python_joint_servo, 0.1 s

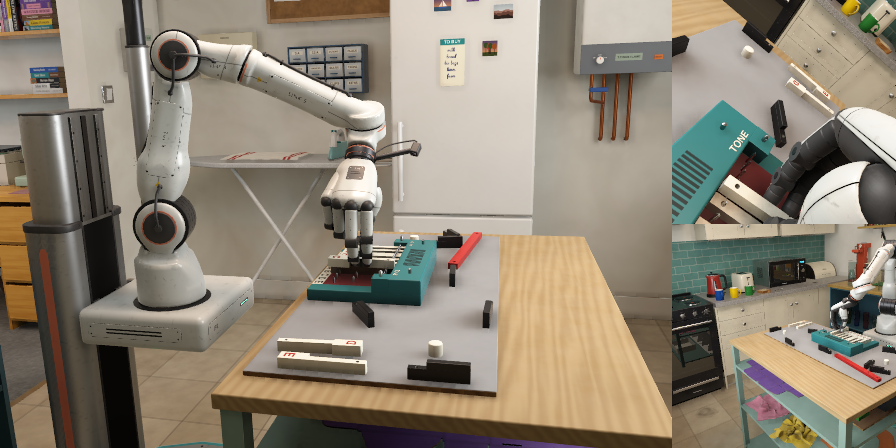R joints -16 3 113 -64 94 89, 503 -10 78, -3 0 -100, 2 -100 0, 8, tips 22 53 176, 33 83 177, 9 82 177, -14 60 79, -31 59 72. Torso joints 409. Base. Camera 766 -1240 434, -24 94 -22, 97 24 -3
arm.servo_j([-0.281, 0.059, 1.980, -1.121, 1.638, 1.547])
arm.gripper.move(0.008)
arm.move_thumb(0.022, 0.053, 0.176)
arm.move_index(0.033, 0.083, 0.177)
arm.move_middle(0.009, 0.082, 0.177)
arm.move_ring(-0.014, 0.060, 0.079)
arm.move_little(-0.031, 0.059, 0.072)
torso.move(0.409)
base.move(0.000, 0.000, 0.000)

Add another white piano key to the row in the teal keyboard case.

arm.servo_j([-0.282, 0.068, 1.986, -1.117, 1.622, 1.562])
arm.gripper.move(0.000)
arm.move_thumb(0.022, 0.057, 0.175)
arm.move_index(0.033, 0.081, 0.177)
arm.move_middle(0.009, 0.080, 0.177)
arm.move_ring(-0.014, 0.061, 0.079)
arm.move_little(-0.030, 0.059, 0.073)
